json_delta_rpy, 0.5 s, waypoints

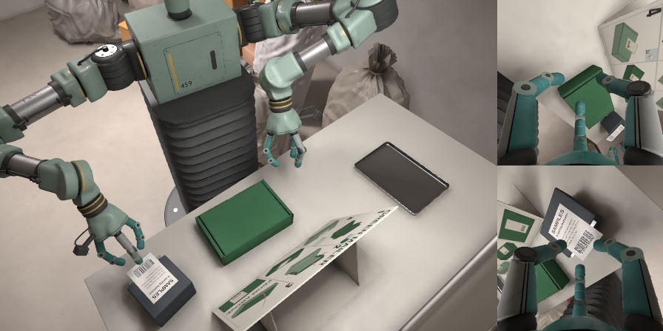R 472 -348 130, 44 17 -88, -83 -31 -47, 47, tips 0 -32 147, 28 16 147, -27 15 147. L 411 126 153, 42 -6 -91, 89 21 40, 56, tips 0 36 146, 31 -18 146, -32 -18 147. Base. Camera 960 -227 937, -58 24 -78, 44 89 -5

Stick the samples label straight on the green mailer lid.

{"right": {"position": {"x": -9.2, "y": -2.1, "z": -45.5}, "rotation": {"roll": 0.1, "pitch": 0.1, "yaw": 0.5}, "thumb": {"thumb_x": 0.0, "thumb_y": 0.2, "thumb_z": 0.0}, "index": {"index_x": -0.1, "index_y": -0.2, "index_z": 0.0}, "middle": {"middle_x": -0.4, "middle_y": -0.2, "middle_z": -0.1}}, "left": {"position": {"x": 0.1, "y": 0.1, "z": -0.1}, "thumb": {"thumb_x": 0.0, "thumb_y": -0.2, "thumb_z": -0.1}, "index": {"index_x": 0.0, "index_y": -0.5, "index_z": 0.1}, "middle": {"middle_x": 0.3, "middle_y": 0.3, "middle_z": -0.1}}}
